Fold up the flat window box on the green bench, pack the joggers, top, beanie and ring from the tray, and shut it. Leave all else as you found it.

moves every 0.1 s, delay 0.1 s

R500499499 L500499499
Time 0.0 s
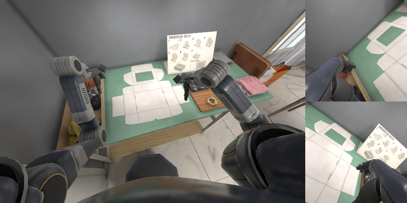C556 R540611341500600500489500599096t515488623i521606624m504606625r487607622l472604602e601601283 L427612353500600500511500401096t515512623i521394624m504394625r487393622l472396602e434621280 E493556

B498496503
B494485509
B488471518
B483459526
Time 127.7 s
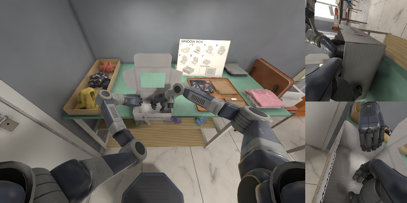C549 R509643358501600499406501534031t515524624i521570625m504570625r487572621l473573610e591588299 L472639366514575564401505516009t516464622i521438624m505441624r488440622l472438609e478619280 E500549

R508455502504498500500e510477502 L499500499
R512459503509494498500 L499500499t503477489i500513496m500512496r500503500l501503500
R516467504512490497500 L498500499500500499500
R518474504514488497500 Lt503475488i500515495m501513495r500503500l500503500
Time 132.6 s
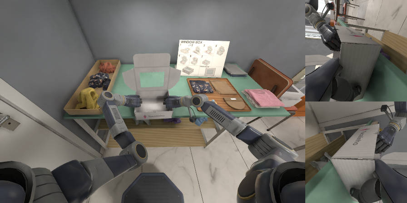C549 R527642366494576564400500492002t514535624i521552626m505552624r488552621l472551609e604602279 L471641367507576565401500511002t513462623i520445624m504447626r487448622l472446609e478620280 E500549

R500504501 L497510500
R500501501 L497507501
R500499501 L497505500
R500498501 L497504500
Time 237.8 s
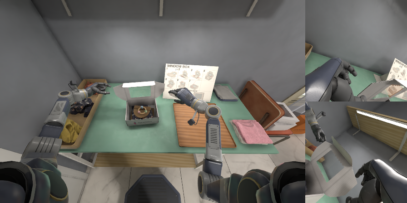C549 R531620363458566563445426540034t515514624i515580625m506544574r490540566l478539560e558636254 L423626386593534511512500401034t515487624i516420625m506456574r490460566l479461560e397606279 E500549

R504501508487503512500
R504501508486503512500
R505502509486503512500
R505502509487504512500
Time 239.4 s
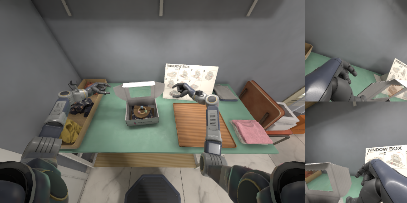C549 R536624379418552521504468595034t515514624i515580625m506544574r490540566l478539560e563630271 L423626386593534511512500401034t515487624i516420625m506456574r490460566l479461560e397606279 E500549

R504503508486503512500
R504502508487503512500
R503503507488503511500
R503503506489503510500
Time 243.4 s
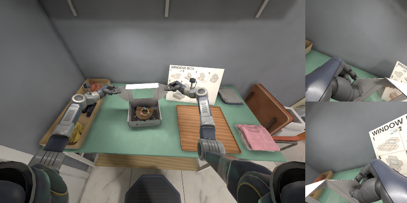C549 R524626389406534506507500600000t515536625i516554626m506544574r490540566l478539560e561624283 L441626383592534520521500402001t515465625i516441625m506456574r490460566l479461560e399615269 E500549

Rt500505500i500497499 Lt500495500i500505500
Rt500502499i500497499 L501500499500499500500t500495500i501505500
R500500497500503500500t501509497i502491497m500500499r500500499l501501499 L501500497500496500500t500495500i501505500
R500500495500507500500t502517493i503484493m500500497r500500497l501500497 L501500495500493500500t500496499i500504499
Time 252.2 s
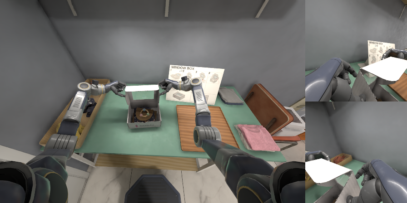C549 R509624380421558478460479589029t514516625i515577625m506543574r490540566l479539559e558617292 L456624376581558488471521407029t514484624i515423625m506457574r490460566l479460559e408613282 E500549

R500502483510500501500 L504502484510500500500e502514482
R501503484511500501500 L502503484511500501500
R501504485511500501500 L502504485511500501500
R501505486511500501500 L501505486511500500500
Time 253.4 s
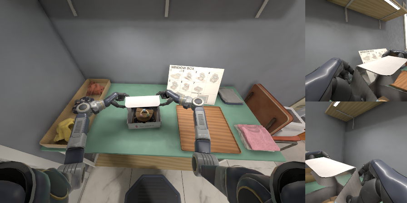C549 R510632364420559507461439569029t516516625i515578625m506543574r490540566l479539559e554632269 L457632361579559517469562428029t515484624i515422625m506457574r490460566l479460559e418630260 E500549

R500509488511499501500 L502509489511500501500
R500510489511499501500 L501509489511500501500
R500510490511500501500 L501510489511500500500
R501510490511500501500t500499500 L501510490511500500500t501500501
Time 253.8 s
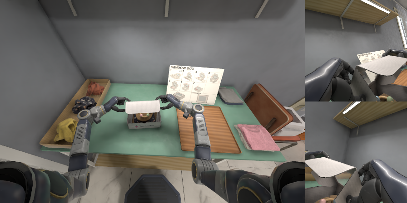C549 R510636360419556517462427557029t516516625i515578625m506543574r490540566l479539559e553634263 L458636357579556527469573439029t515484624i515422625m506457574r490460566l479460559e424633255 E500549

R501511490511500501500 L501511491511500501500
R500511491511500501500 L502511491511500501500
R500511491511500501500 L502511491511500501500
R501511492511500501500 L501511492510501501500t500499500
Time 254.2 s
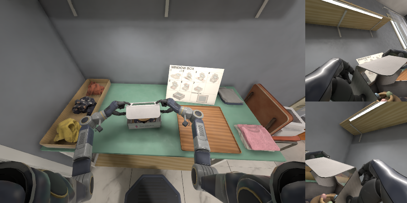C549 R510641357418552526463419544030t515516625i515578625m506543574r490540566l479539559e552635259 L458641354578552536468582452029t515484625i515422625m506457574r490460566l479460559e428635252 E500549

R501511492510500500500t499501499 L501511493509501501500
R501508493505500498500 L501508493505500502500
R501504494499500496500 L500503493499500504500
R501498494493500494500 L500498494492500506500e497500494
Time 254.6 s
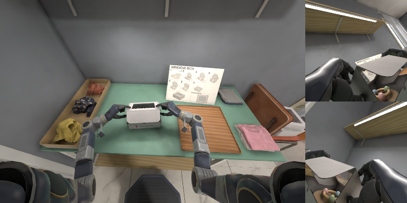C549 R510644354420552530460416538030t514516624i515578625m506543574r490540566l479539559e552636257 L458644351576552539465584458029t515484625i515422625m506457574r490460566l479460559e430635250 E500549

R501494494488500492500i500499500 L500494494487500507500
R502493495486500490500t502505500i501494500m500500499r500500499 L499493495485500507500i500501500
R502493496485500490500t502510500i501490499m500500497r500500497l500500497 L500493495484499507500
R501493496485501491500 L500493496484499507500
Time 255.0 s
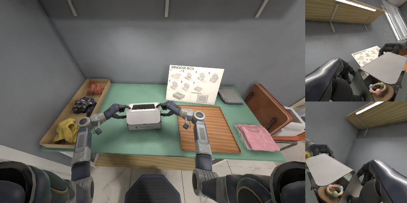C549 R511643352428567518450432553024t515520624i515575625m506543572r490540564l479539558e552636256 L457643349570567527457568441029t515483625i515423625m506457574r490460566l479460559e428635249 E500549

R501493496485502492500m500500497r500500497 L500493496484498507500
R500493496485502493500t500502500i500497500m500500497r500500497l500500498 L500493497484497506500
R499493496485503493500m500500497l500501498 L501493497484497505500
R499493497485503493500r499501499 L502493497484497504500
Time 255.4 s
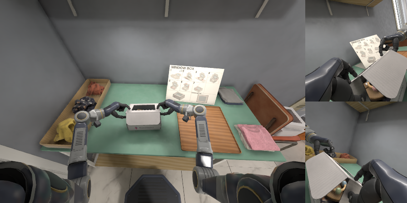C549 R511640350436577504446452569017t515525624i515569625m507544568r491540561l479540555e553635259 L457640347562577511454548425029t515483625i515423625m506457574r490460566l479460559e424634251 E500549

R499493497484503493500m500500501 L502493497484497504500
R499494497484503493500t500493500i500506500r500500501l500499501 L502493497484497505500
R499494497485503493500m500500502r500500502l501499502 L502493497484497505500
R499493497485503494500t500495501m500500505r500500502l500500502 L502493497484497504500
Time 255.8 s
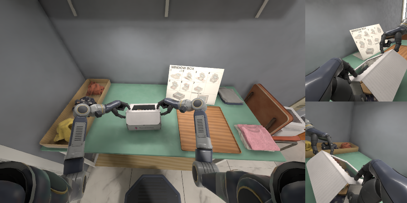C549 R511638349445582488445475580024t515520624i515574625m507543569r490541562l479540556e554634265 L457638346556582495455525414029t515483625i515423625m506457574r490460566l479460559e419631255 E500549

R499493497485504494500t500496501i500504501r500500502l500500502 L503494497484496503500
R498495496488507497500r500500502l500500502 L503495496488493501500e492495506
R497497495492511501500r500500502 L504497496492489498500
R497499494495515504500r500500502l500500502 L504499495495485496500
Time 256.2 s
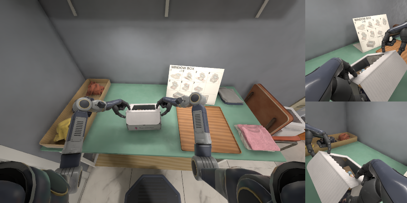C549 R510636347446581478454493588029t515516625i515578626m507543574r490541564l478540558e553633267 L459636344557581485465507407029t515483625i515423625m506457574r490460566l479460559e416630257 E500549

R498499495497516505500 L505499494497484495500
R497499495497515505500 L505499495499484495500
R496499495498514504500t503501500 L506500496499486495500t502500500
R496499496499512504500 L505500497499488496500
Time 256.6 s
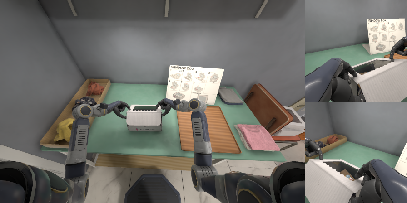C549 R509636346437577489476494597031t513515625i515578626m507543574r490541565l478540559e552636258 L460636343565576497488506401029t513484625i515423625m506457574r490460566l479460559e425634250 E500549

R497499497499509503500t504502499 L504500497499491497500t503500500
hold
R498500498500502500500
Rt505501500 Lt505499500
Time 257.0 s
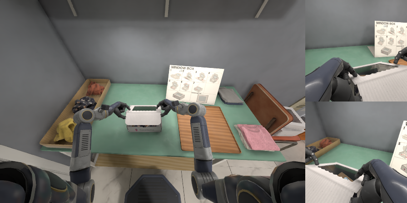C549 R508635346434575493484495599029t513516624i515578626m507543574r490541565l478540559e551636255 L461636343567574501496505400030t512484624i515423625m506457574r490460566l479460559e429636247 E500549

Lt506499500
R498500499500499500500t505501501
R498500499502496499500 L502500499501503502500t506499500
R499500499503494497500t506501501 L501500500503506503500t506499500
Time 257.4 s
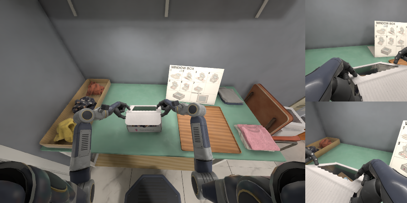C549 R508635346434575493482494598030t514516624i515578626m507543574r490541565l478540559e551636255 L461636343566575501494506400029t514484624i515423625m506457574r490460566l479460559e429635248 E500549

R501500499504492495500 L500500500504508503500t506499500
R502499500505491495500 L500500500504510503500
R502498500505491495500 L499500501504510504500
R503498500505491495500t499500500 L498500501504510504500t501499500
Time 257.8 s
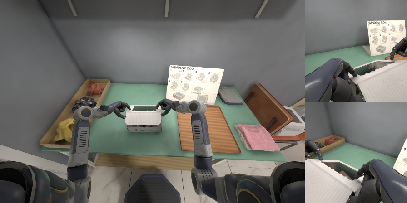C549 R509635346441580490469490595029t519517625i515578626m507543574r490541565l478540559e552635259 L460636343562578496480511403029t519483624i515423625m506457574r490460566l479460559e425634251 E500549

R504498500505491495500t497499500 L498500500504510503500t497500500
R504499500504491496500t496499500 L498499500504509503500t496500500
R504498500504491496500 L498500500504509504500
R504498500505491495500t496500500 L498500501504510504500e486493508
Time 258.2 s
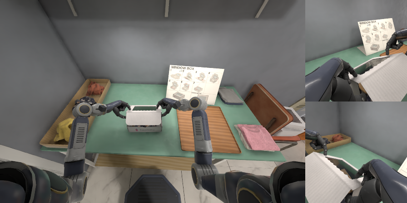C549 R511635346448585487456486589030t517516625i515578626m507543574r490541565l478540559e553634263 L459636344557582493466515407029t516483624i515423625m506457574r490460566l479460559e420632254 E500549

R503497499503491495500t497500499 L499500501504510503500
R502496497500491495500 L498500500504509503500
R502492494495493496500t501500500 L499499500504508503500
R503489492489497497500 L499499500503507503500
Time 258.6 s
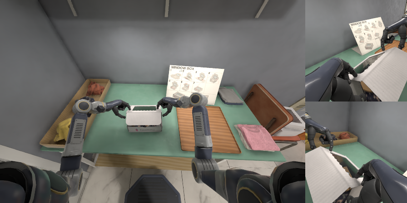C549 R512634345456588481444490583030t514516624i515578626m507543574r490541565l478540559e554632269 L458637344552585490453519414029t516483624i515423625m506457574r490460566l479460559e416629257 E500549

R502491493486501500500
R500494495485504503500
R500495496485506504500
R500496497486507504500
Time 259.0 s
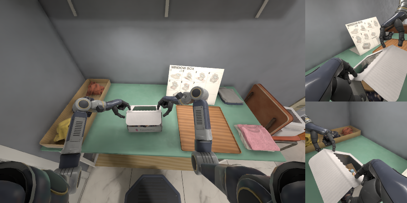C549 R512630342453581465449507585030t515516624i515578626m507543574r490541565l478540559e554630274 L458637344550586489449519416029t516483624i515423625m506457574r490460566l479460559e415629258 E500549

R499496496489509504500
R498497495493511504500
R497498495497513503500
R497499495499514502500
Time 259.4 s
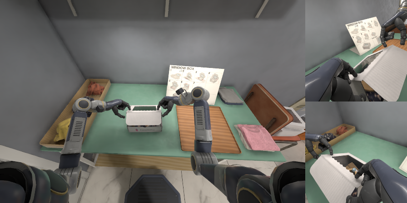C549 R511629340442573464462515591030t515516624i515578626m507543574r490541565l478540559e553631271 L458637344550586489450519416029t516483624i515423625m506457574r490460566l479460559e415629258 E500549

R497499495499515502500
R497499495500515502500
R497499496500513502500
R498500496500511501500
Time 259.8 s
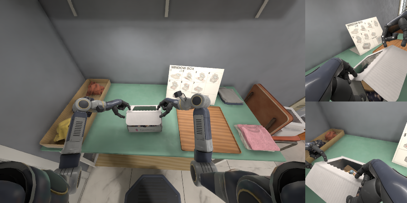C549 R509629339434571477482515597030t515516624i515578626m507543574r490541565l478540559e552634262 L458636344551586489450519416029t516483624i515422625m506457574r490460566l479460559e415629258 E500549

R499503495502507500500
R499505493504503500500
R499506493505502500500
R500507494506502500500
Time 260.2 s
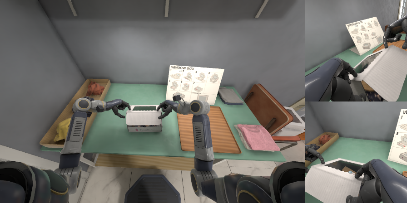C549 R509631338432572486490510599030t515516624i515578626m507543574r490541565l478540559e551636255 L458637344550586489450519416029t516483624i515423625m506457574r490460566l479460559e415629258 E500549

R500506494505501500500 L501497498499502503500
R500505494504501500500i499499499 L501494497497505505500
R500503496503501500500 L502491497494506506500
L502490497491504505500
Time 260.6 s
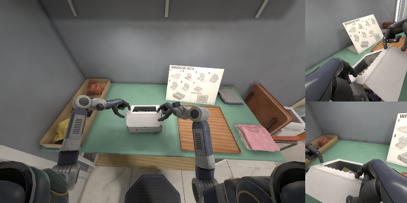C549 R508633336432573491492504600030t515516624i515578625m507543574r490541565l478540559e551637249 L458635344544588482444512418028t516483624i515423625m506457574r490460566l479460559e411626263 E500549

L502492496489500501500
L501495496487497497500
L501496496485495495500
L501496497486494495500
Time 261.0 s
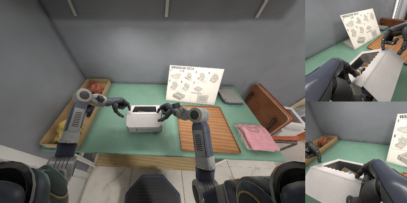C549 R508633336432573492492504600030t515516624i515578625m507543574r490541565l478540559e551637248 L458632342547582467446497416028t516483624i515423625m506457574r490460566l479460559e409622268 E500549

L502496496490492496500
Ri500499501 L503497495493489497500e501504492
L503499495496487497500
L503499495499486497500
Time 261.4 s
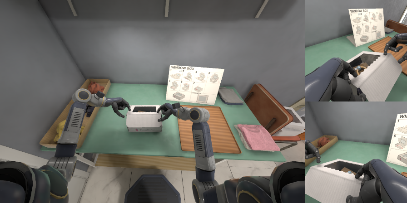C549 R508633336432573492492504600029t515516624i515577626m507543574r490541565l478540559e551637248 L460631340557575466460489409028t516483624i515423625m506457574r490460566l479460559e409624265 E500549

L504499495500485498500
L504499495499486498500
L504499496499487498500
L504500496500489498500
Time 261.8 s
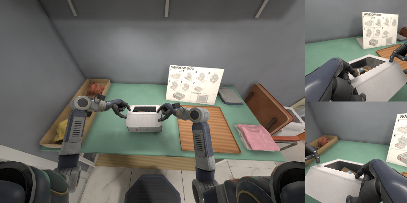C549 R508633336432573492492504600029t515516624i515577626m507543574r490541565l478540559e551637249 L461630339565573478479489403028t516483624i515423625m506457574r490460566l479460559e416630257 E500549

Ri501499499 L502502495502492499500
L501505494504495500500
L501506494505497500500
L502505494504498500500
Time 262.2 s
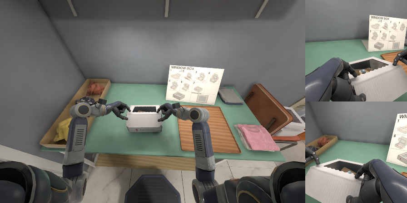C549 R508633336432573491492504600029t515516624i516576625m507543574r490541565l478540559e551637249 L462632338568573488488494401028t516483624i515423625m506457574r490460566l479460559e423633250 E500549

Ri499501500 L501503496
L500501498501500500500
L500500499
hold
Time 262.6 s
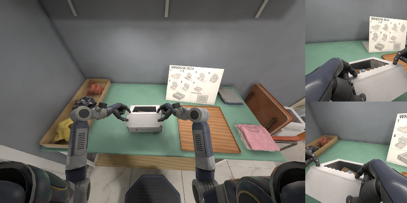C549 R508633336432573491492504600030t515516624i515577625m507543574r490541565l478540559e551637249 L462633337568573490489496401028t516483624i515423625m506457574r490460566l479460559e426634249 E500549

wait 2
R501500499
R501501500
hold
R500500499
Ri500500501
